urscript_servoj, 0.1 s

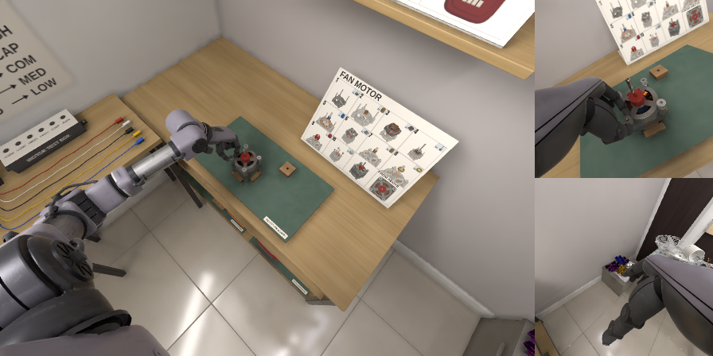R joints -3 7 135 -21 -100 67, 403 -362 247, 31 13 -94, 38 -92 0, 96, tips 15 -12 123, 26 105 124, 5 106 125, -16 106 122, -40 102 103. L joints -6 45 101 52 -58 8, 452 449 103, -7 -19 -98, -100 4 7, 5, tips 14 -33 124, 22 -60 125, 5 -45 64, -12 -42 56, -28 -40 51. Torso joints 480. Base. Head 43 63. Camera 206 43 834, 33 31 -89, 68 -73 0
servoj([-0.0514, 0.1219, 2.3492, -0.3717, -1.7479, 1.1619]) # right
rq_move(0) # right
set_thumb([0.015, -0.012, 0.123]) # right
set_index([0.026, 0.105, 0.124]) # right
set_middle([0.005, 0.106, 0.125]) # right
set_ring([-0.016, 0.106, 0.122]) # right
set_little([-0.040, 0.102, 0.103]) # right
servoj([-0.1069, 0.7824, 1.7660, 0.9027, -1.0063, 0.1322]) # left
rq_move(243) # left
set_thumb([0.014, -0.033, 0.124]) # left
set_index([0.022, -0.060, 0.125]) # left
set_middle([0.005, -0.045, 0.064]) # left
set_ring([-0.012, -0.042, 0.056]) # left
set_little([-0.028, -0.040, 0.051]) # left
set_torso([0.480])
set_base([0.000, 0.000, 0.0000])
set_head([0.7542, 1.1011])

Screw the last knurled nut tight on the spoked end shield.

servoj([-0.0522, 0.1243, 2.3500, -0.3699, -1.7489, 1.1633]) # right
servoj([-0.1300, 0.7605, 1.7953, 0.7920, -0.9992, 0.2916]) # left
rq_move(242) # left
set_thumb([0.014, -0.032, 0.124]) # left
set_index([0.021, -0.060, 0.125]) # left
set_middle([0.005, -0.044, 0.064]) # left
set_ring([-0.012, -0.041, 0.057]) # left
set_little([-0.027, -0.040, 0.051]) # left
set_base([0.000, 0.000, 0.0002])
